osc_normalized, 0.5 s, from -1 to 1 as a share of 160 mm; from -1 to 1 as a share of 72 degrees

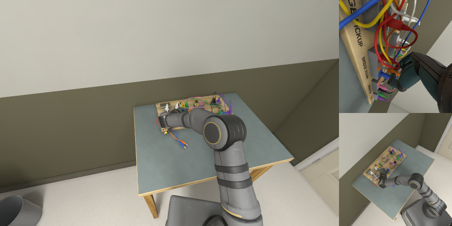R 591 139 70, 30 -80 -51, 94 35 1, 2, tips 15 28 90, 16 47 92, 5 38 53. Base. Camera 20 171 654, 69 10 -71, 15 -99 0

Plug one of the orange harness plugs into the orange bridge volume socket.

[0.002, 0.002, -0.044, -0.006, -0.009, -0.002, 1.00, 0.000, 0.000, 0.000, 0.000, 0.000, 0.000, 0.000, 0.000, 0.000, 0.000, 0.000, 0.000]
